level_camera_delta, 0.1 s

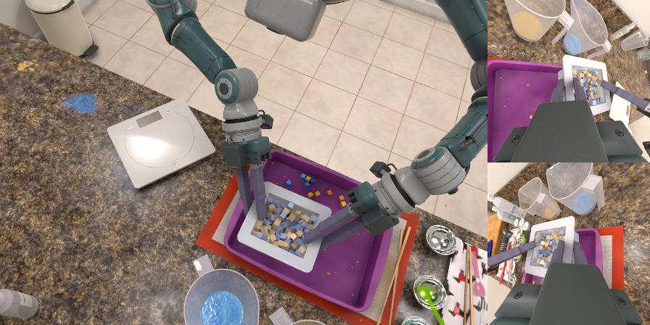R 52 605 227, 18 67 -72, -75 57 34, 18. L 161 604 173, -67 69 -28, -74 -58 34, 18. Camera 1633, 4 88 48, 100 -5 0

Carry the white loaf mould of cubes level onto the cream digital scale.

R472500525500500500495 L470499525500501501495
